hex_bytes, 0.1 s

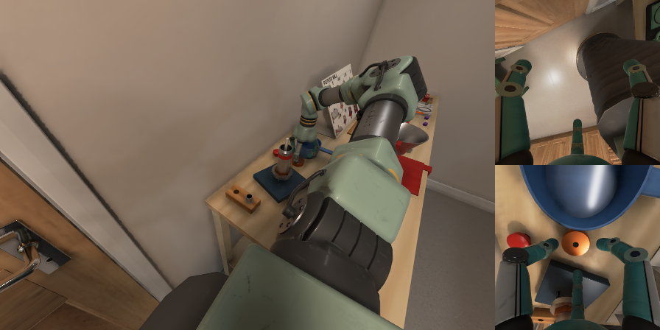R 225 500 639, 0 100 0, 49 0 -87, 66, tips 0 -41 147, 36 21 147, -35 21 147. L -294 330 -68, 0 100 0, 52 0 85, 142, tips 0 82 147, 71 -41 147, -71 -41 147. Base. Head -59 41. Camera 551, 0 66 75, 100 0 0

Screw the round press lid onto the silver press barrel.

8087F486180080080087C800800800800800800800800800800800800800800800000800800800800800800800800800800800800800800
